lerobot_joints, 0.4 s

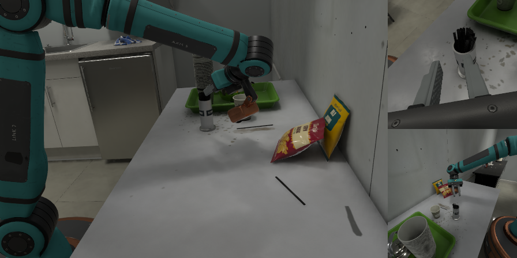R joints -34 11 104 49 99 53, 457 464 158, -76 39 -52, 46 89 0, 28. Camera 857 -414 431, -44 81 -38, 89 44 -11
{"j1.pos": -33.7, "j2.pos": 11.0, "j3.pos": 103.5, "j4.pos": 49.0, "j5.pos": 98.9, "j6.pos": 53.3, "grip.pos": 26}

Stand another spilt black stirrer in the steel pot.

{"j1.pos": -33.7, "j2.pos": 14.8, "j3.pos": 95.8, "j4.pos": 32.9, "j5.pos": 107.0, "j6.pos": 41.7, "grip.pos": 26}
